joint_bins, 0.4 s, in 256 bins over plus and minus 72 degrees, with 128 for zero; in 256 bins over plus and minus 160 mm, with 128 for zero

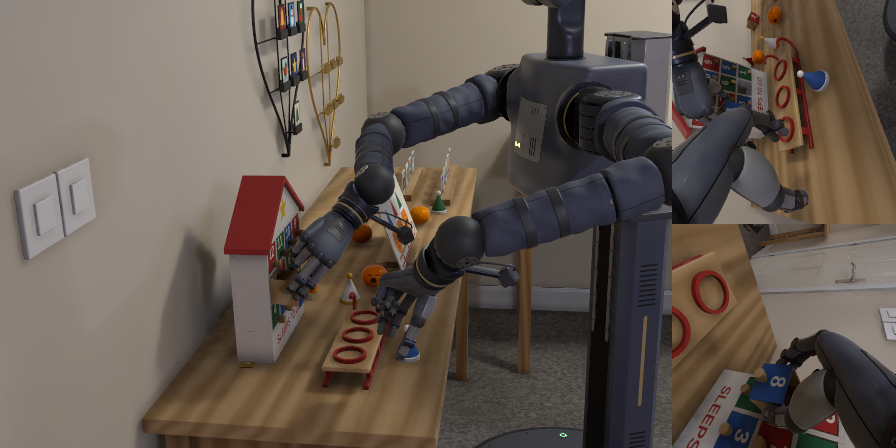R joints 79 -11 -92 64 31 -56 11, 634 200 139, 63 -26 -73, 39 92 0, 45, tips 15 14 124, 24 74 125, 6 75 126, -10 43 56, -22 41 51. L joints 89 79 -104 91 131 -50 -106, 517 396 106, 42 0 -91, 0 100 0, 72, tips 15 -3 124, 24 -90 125, 6 -90 126, -10 -40 66, -21 -39 59. Torso joints 641. Base. Camera 845 1582 667, -19 -94 -29, -98 21 -4

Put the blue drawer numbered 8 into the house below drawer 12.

129 128 134 119 143 133 116 81 128 128 128 128 128 128 128 128 128 128 128 128 128 128 128 128 128 128 128 128 128 128 192 128 128 128 128 128 128 128 128 128 128 128 128 128 128 128 128 128 128 128
